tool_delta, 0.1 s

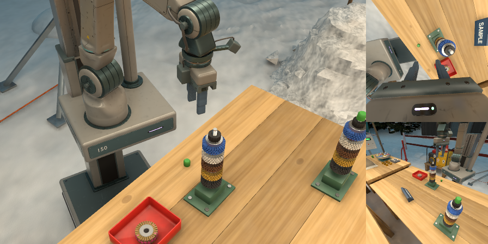R 35 581 724, 1 100 0, 39 0 -92, 44. Camera 869, 0 67 75, 100 0 0

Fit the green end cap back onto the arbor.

R495472540500500473500
